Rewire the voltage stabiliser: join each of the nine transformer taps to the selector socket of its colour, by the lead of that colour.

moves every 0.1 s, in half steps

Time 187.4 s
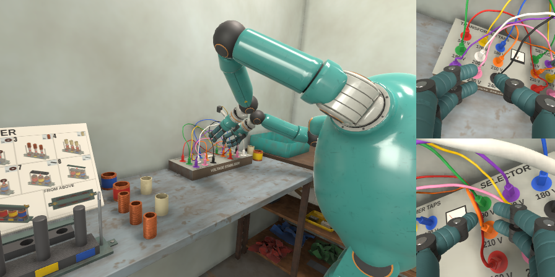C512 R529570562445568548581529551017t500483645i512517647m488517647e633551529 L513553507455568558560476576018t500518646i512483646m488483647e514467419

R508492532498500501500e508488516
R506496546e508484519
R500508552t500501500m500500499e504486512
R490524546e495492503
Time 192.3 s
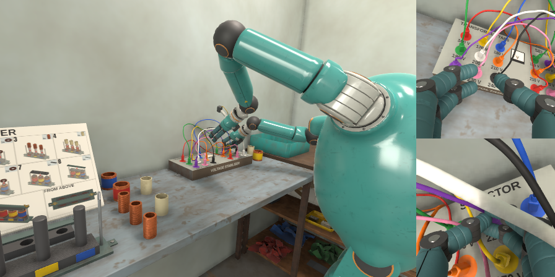C512 R527579577444567548580531551000t500498642i512507646m488503643e632550530 L513552507455568558560476576018t500518646i512483646m488483647e514467419

R498506501t500481504i500512501
R498502501t500485503
R504498498t500496501i500503500m500504501
R509494495t500501500
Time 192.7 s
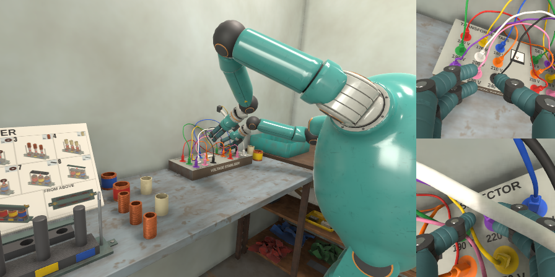C512 R527579577444568548580531551020t500480646i512518647m488515646e632549530 L513552507455568558560476576018t500518646i512483646m488483647e514467419

R513486491i500499500
R519478485
R524472481e523502513
R526470481e524500515
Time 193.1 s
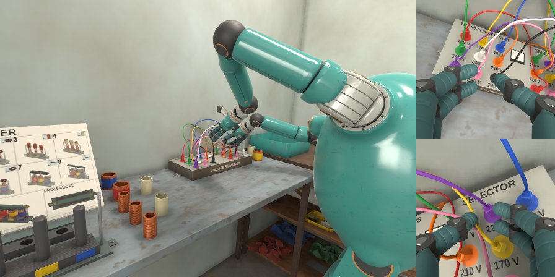C512 R531574574444567548580531551017t500482645i512517647m488516647e636550532 L513552507455568558560476576018t500518646i512483646m488483647e514467419

R525474482
R526474484
R519478485
R513486491
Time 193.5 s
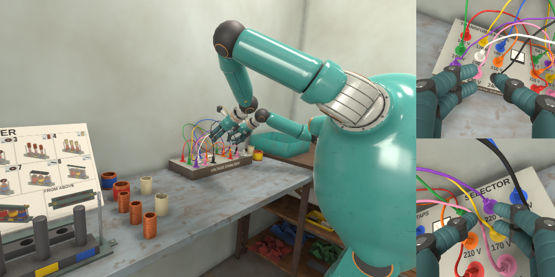C512 R536568570444568548580531551017t500482645i512517647m488516647e640551534 L513552507455568558561476576018t500518646i512483646m488483647e514467419

R508496494
R504500498
hold
hold
